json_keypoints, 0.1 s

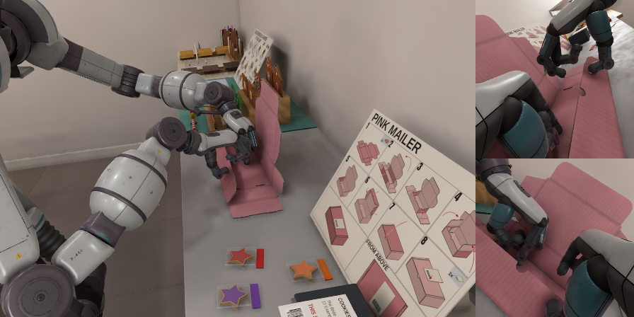R 617 -26 51, 37 12 -92, 88 27 39, 27, tips 24 25 133, 25 90 135, 8 55 93. L 663 79 18, 10 -32 -94, -41 85 -34, 0, tips 29 -54 100, 25 -62 154, 9 -54 93. Base. Camera 518 -1003 571, 10 89 -45, 99 -15 -9
{"right": {"points": [572.3, -40.3, 161.8, 596.4, -32.4, 42.2, 637.6, -19.7, 60.5], "thumb": [24.0, 25.4, 133.2], "index": [24.8, 90.5, 134.8], "middle": [8.4, 54.7, 92.9]}, "left": {"points": [650.1, 117.5, 131.2, 658.4, 87.1, 15.0, 666.6, 70.2, 21.7], "thumb": [29.3, -54.4, 99.9], "index": [25.5, -61.6, 154.2], "middle": [8.9, -54.5, 93.0]}, "base": [0.0, 0.0, 0.000]}

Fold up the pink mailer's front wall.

{"right": {"points": [588.8, -44.1, 138.8, 620.1, -30.9, 21.6, 657.5, -17.0, 41.7], "thumb": [22.6, 27.6, 131.8], "index": [24.7, 91.2, 135.1]}, "left": {"points": [649.4, 114.4, 110.1, 655.8, 86.9, -7.0, 664.1, 69.8, -0.8], "thumb": [29.3, -54.7, 99.8], "index": [26.7, -54.2, 151.1]}, "base": [0.1, 0.0, 0.000]}
